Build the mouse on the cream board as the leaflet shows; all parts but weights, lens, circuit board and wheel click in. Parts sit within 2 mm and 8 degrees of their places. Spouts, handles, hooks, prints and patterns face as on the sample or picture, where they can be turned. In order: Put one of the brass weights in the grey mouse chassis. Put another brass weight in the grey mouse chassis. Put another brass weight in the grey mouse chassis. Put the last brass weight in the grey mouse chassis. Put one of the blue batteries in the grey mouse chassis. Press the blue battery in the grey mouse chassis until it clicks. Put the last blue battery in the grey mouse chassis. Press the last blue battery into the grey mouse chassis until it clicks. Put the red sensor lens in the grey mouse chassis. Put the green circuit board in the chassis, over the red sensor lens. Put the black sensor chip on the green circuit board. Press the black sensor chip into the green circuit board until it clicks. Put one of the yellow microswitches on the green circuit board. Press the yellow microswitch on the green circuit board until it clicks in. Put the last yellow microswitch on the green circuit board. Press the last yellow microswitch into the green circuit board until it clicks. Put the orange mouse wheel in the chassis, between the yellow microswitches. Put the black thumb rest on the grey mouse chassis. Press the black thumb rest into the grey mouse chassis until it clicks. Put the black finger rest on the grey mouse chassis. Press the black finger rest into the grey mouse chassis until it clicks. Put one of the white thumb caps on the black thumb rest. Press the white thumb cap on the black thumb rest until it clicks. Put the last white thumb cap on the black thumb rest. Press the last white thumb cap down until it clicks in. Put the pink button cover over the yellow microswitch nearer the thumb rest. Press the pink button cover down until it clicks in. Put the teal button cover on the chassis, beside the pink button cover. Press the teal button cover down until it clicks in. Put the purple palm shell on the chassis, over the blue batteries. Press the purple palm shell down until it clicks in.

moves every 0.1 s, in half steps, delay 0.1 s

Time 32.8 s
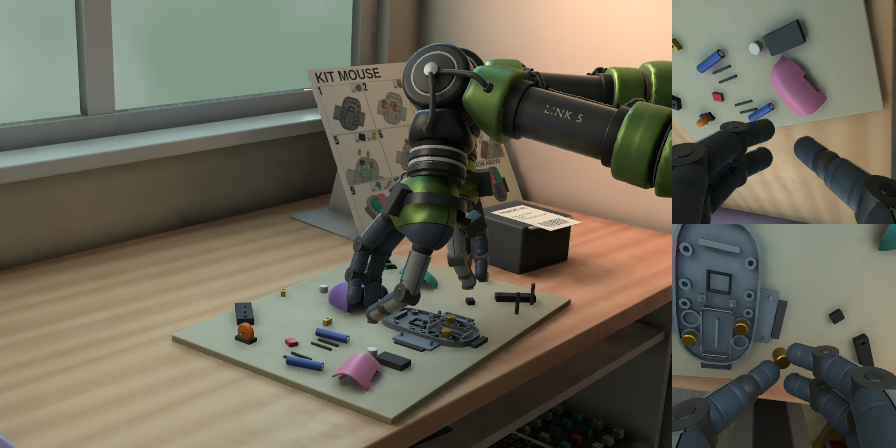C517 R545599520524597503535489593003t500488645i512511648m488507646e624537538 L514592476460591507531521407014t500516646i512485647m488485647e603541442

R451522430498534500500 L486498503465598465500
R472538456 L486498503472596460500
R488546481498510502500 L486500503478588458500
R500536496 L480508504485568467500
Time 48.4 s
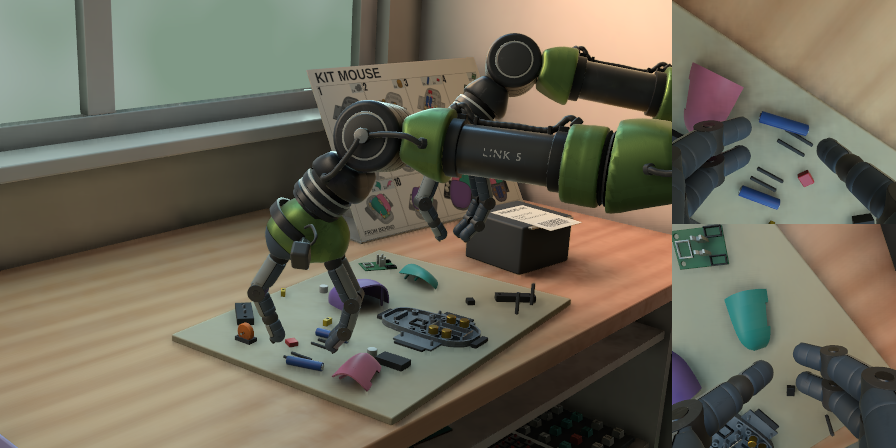C517 R544595553500600500596500529015t500484645i512515647m488515646e646542542 L497606485500600500401500515047t500533646i512469647m488468647e593542449

L502532500
L502524502500502502500
hold
L502504500
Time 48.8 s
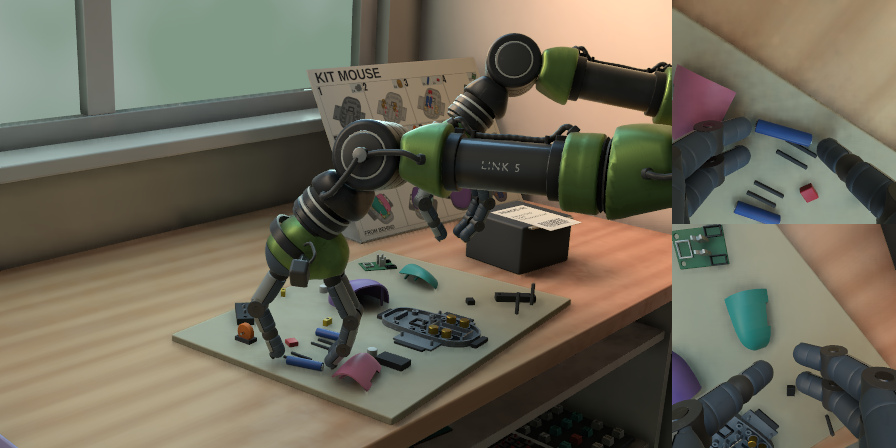C517 R544595553500600500596500529015t500484645i512515647m488515646e646542542 L497611485500600500401500516047t500533646i512469647m488468647e593542449

hold
hold
Lt500495500i500505500m500506500
hold
Lt500494500i500505500
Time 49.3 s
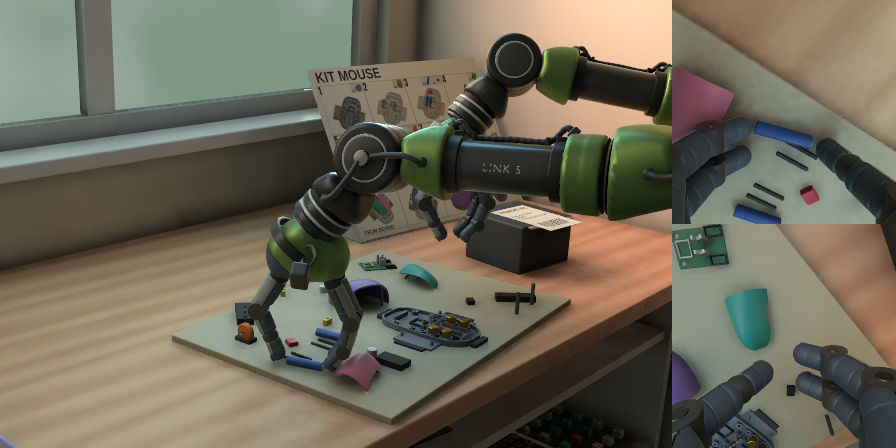C517 R544595553500600500596500529015t500484645i512515647m488515646e646542542 L497611485500600500401500516043t500531646i512470647m488471647e593542449

Lt500499500i500501500m500501500
Lt500496499i500503499m500503499
hold
Lt500496499i500504499m500503499
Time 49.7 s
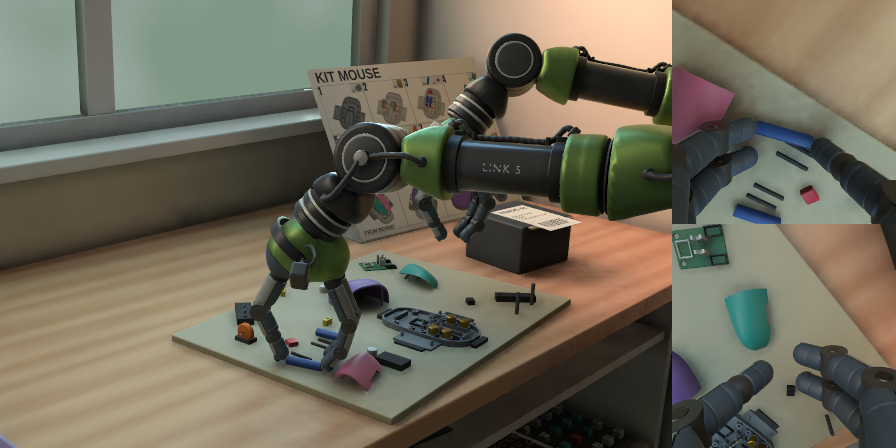C517 R544595553500600500596500529015t500484645i512515647m488515646e646542542 L497611485500600500401500516037t500528646i512472647m488475647e593542449

hold
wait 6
L502496500
L502488500
L506470501
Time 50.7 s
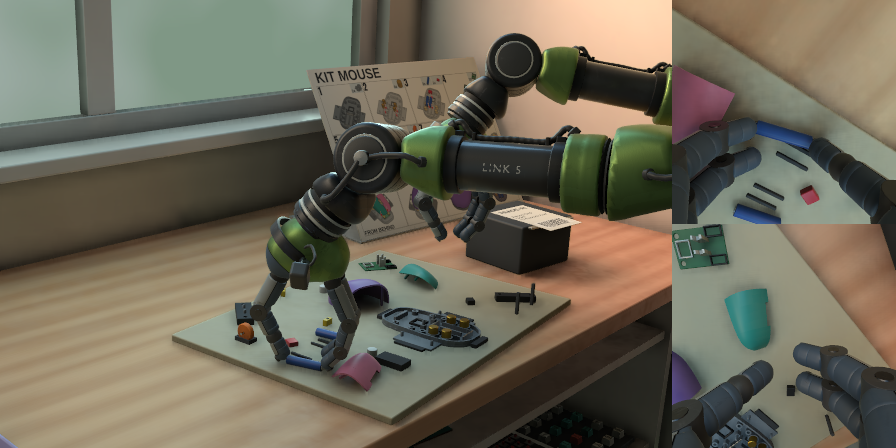C517 R544595553500600500596500529015t500484645i512515647m488515646e646542542 L497611485500600500401500516035t500527645i512472647m488477646e593542449

L510448503
L532442515502506502500
L563456534502512504500
L595478549505518506500
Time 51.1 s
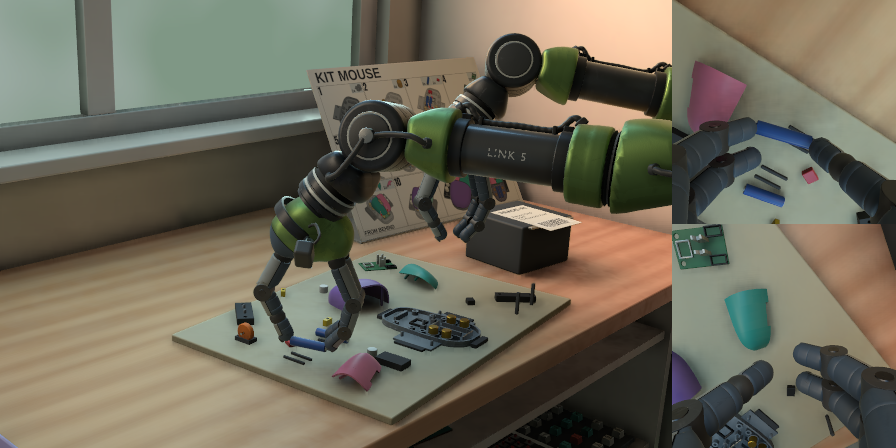C517 R544595553500600500596500529015t500484645i512515647m488515646e646542542 L499603487499600501402499518035t500527645i512472647m488477646e597542447

L612492558505520508500
L616496559507522509500
L614498562507522509500
L612500560507522507500
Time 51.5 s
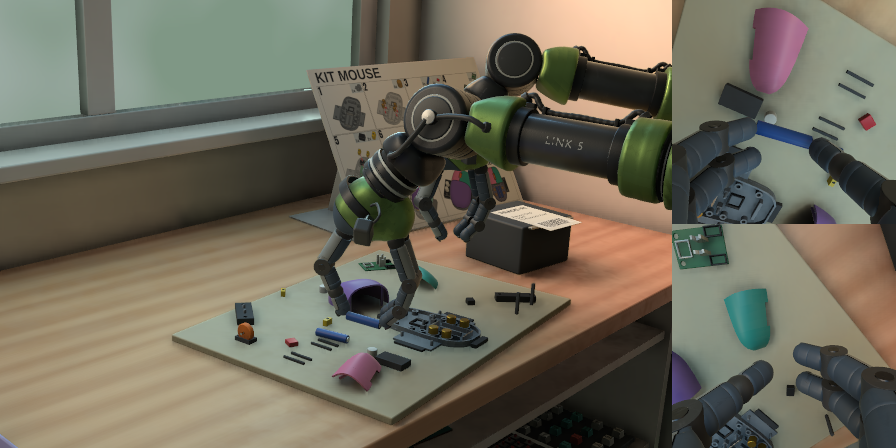C517 R544595553500600500596500529015t500484645i512515647m488515646e646542542 L516601496495600503404494528035t500527645i512472647m488477646e606540439

L606502556505520508500
L593510549505516506500
L574520539504510504500
L551522525502506502500
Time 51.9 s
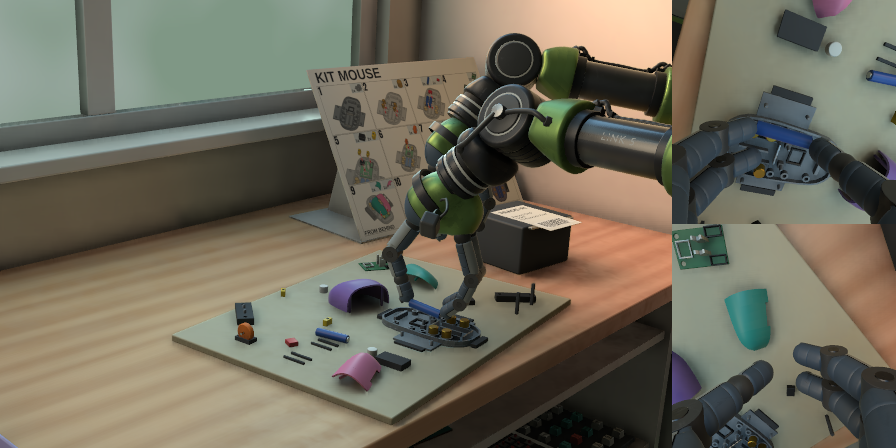C517 R544595553500600500596500529015t500484645i512515647m488515646e645542542 L534602506490599506409488539035t500527645i512472647m488477646e607537427

L527516511
hold
hold
hold
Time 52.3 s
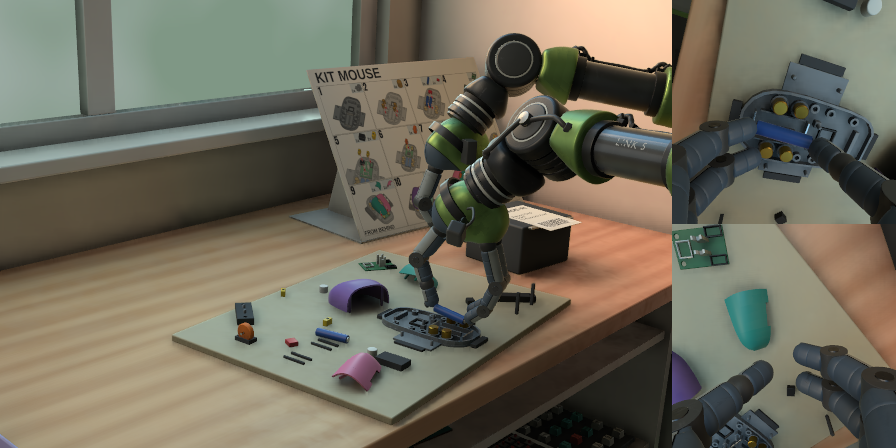C517 R544595553500600500596500529015t500484645i512515647m488515646e645542542 L540605509489599507410487542035t500527645i512472647m488477646e604537424

L500502500502498500500
L500506500502496500500
L500510500
L502510500500496500500
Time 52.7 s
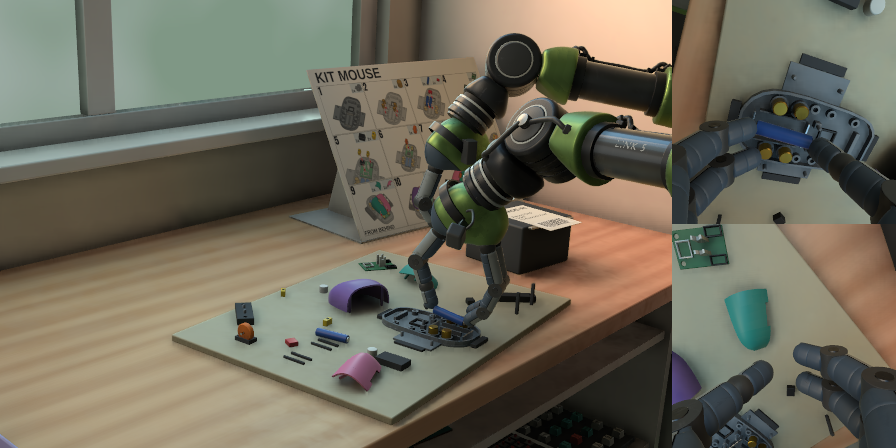C517 R544595553500600500596500529015t500484645i512515647m488515646e645542542 L540606509490599508409487540035t500527645i512472647m488477646e604537424

L502510500
L502510500
L502508500
L502508498
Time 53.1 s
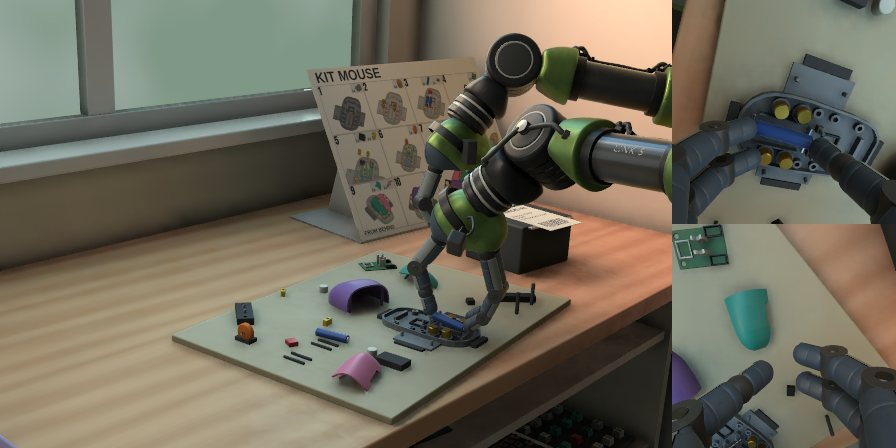C517 R544595553500600500596500529015t500484645i512515647m488515646e645542542 L540608509490599508409487539035t500527645i512472647m488477646e603537425

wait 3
Lt500498499
Lt500499500i500501500
Lt500501500i500499500m500499500
Lt500502500i500498500m500497500
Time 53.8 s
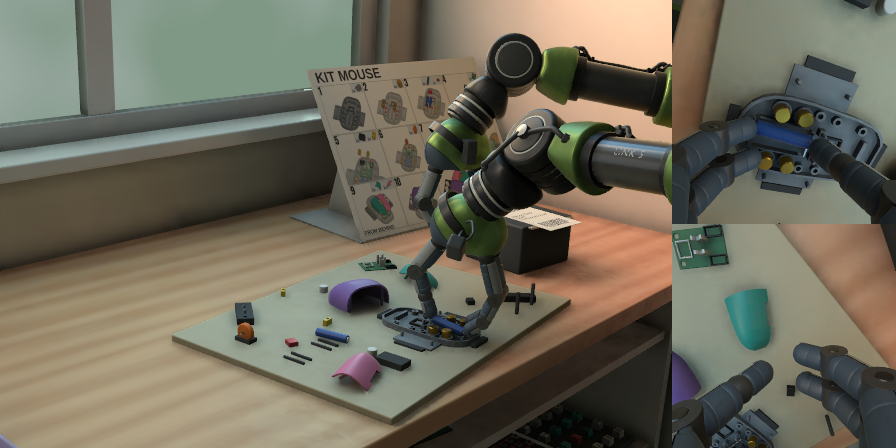C517 R544595553500600500596500529015t500484645i512515647m488515646e645542542 L540609509490599508409487539035t500527645i512472647m488477646e603537425

Lt500503500i500497500m500496500
Lm500497500
Lt500502500i500499500m500497500
Li500501500m500497500
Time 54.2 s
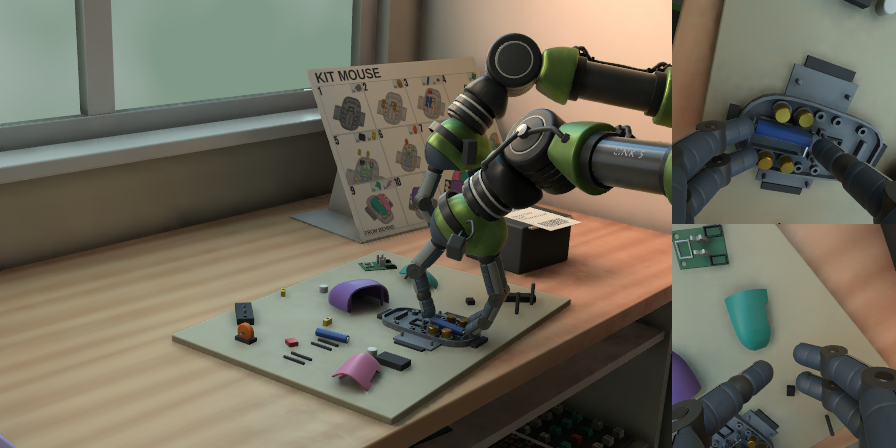C517 R544595553500600500596500529015t500484645i512515647m488515646e645542542 L540609509490599508409487539042t500530645i512469647m488473646e603537425

Li500501500
hold
L502498500m500499501
L502492500
L504484500
L513478491495500494500
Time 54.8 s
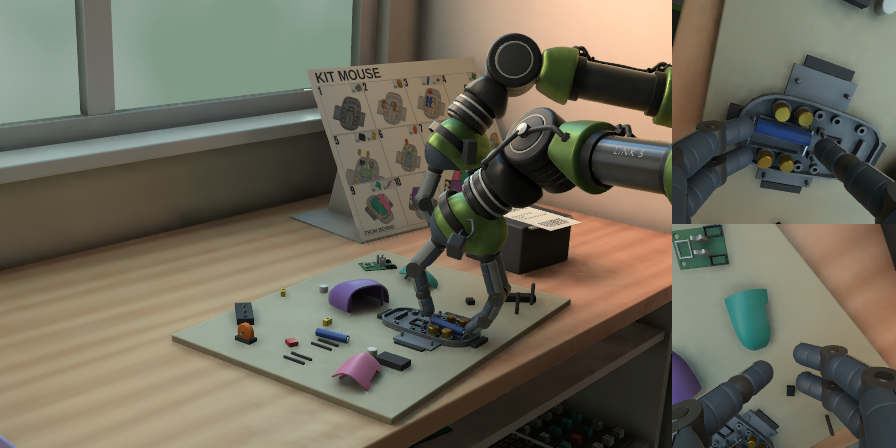C517 R544595553500600500596500529015t500484645i512515647m488515646e645542542 L540608509489599508409487539043t500530645i512470647m488470647e603537425

L525476484491500487500
L534484477488500483500
L534496477488500483500
L525502484
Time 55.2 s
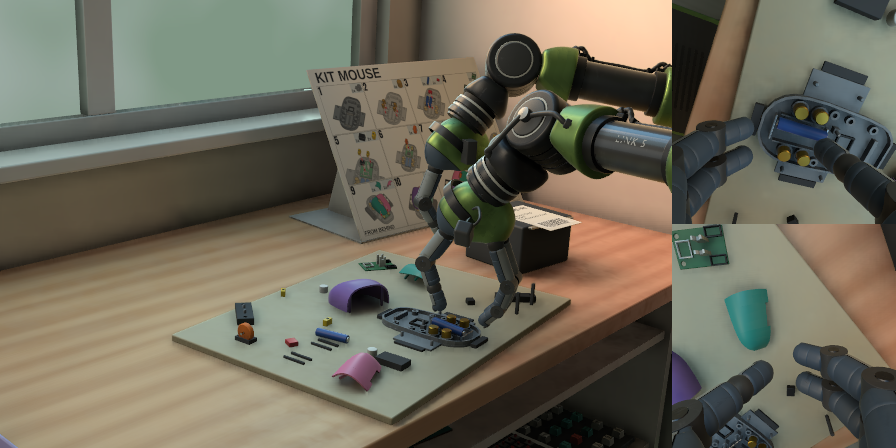C517 R544595553500600500596500529015t500484645i512515647m488515646e645542542 L544605506497600503408496539043t500530645i512470647m488470647e604537424

L513502491495500494500
hold
L502498500
hold
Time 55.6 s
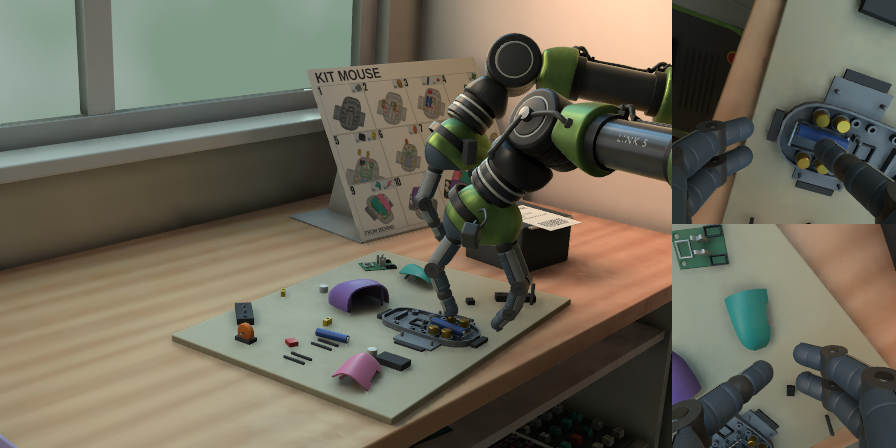C517 R544595553500600500596500529015t500484645i512515647m488515646e645542542 L546605505500600500408500539043t500530645i512470647m488470647e604537423

hold
L502504500
L502512500
L502516500
L502516500
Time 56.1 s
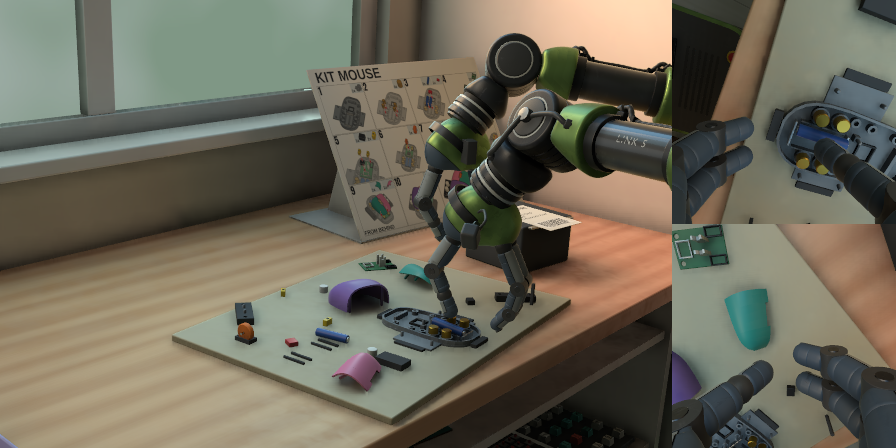C517 R544595553500600500596500529015t500484645i512515647m488515646e645542542 L546606505500600500408500539043t500530645i512470647m488470647e604537424

L502516498
L504516498
L504520498
L506522495t500502501
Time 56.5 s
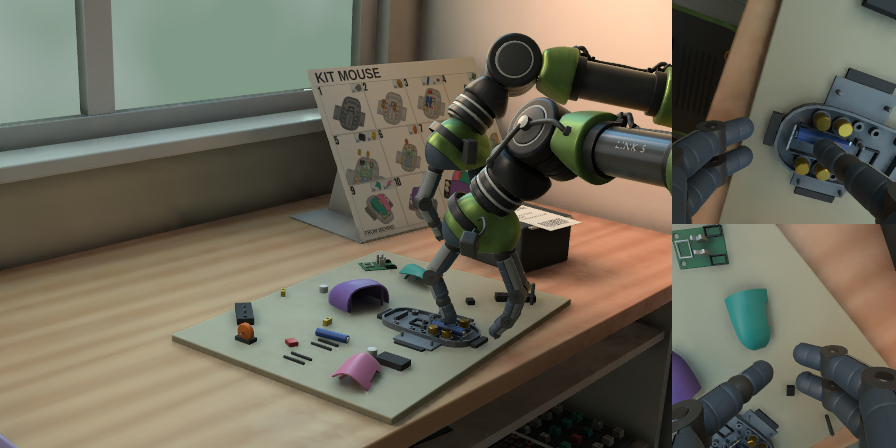C517 R544595553500600500596500529015t500484645i512515647m488515646e645542542 L546608505500600501408499539042t500530645i512470647m488470647e603537424

L504524496
L506526495
hold
L506522495t500503502
